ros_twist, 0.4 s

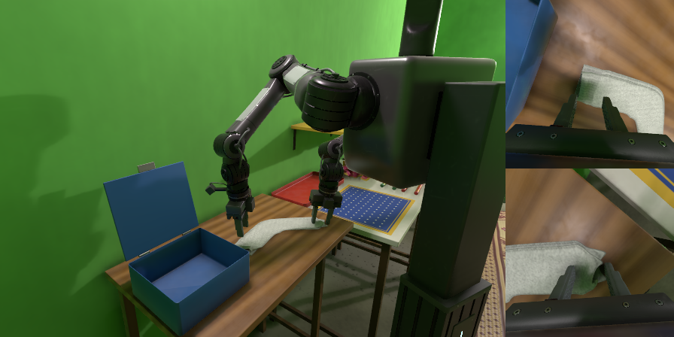R 363 -23 836, 11 6 -99, -38 -92 -10, 46. L 334 317 904, 10 -14 -99, 73 -66 17, 40. Base. Camera -412 636 1372, 86 -41 -31, -43 -90 -1

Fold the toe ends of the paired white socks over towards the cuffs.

right_twist: {linear: {x: 0.006, y: 0.014, z: -0.002}, angular: {x: 0.00, y: -0.02, z: 0.00}}
right_gripper: {position: 0.036}
left_twist: {linear: {x: 0.000, y: 0.000, z: 0.000}, angular: {x: 0.00, y: 0.00, z: 0.00}}
left_gripper: {position: 0.040}
cmd_vel: {linear: {x: 0.000, y: 0.000}, angular: {z: 0.000}}
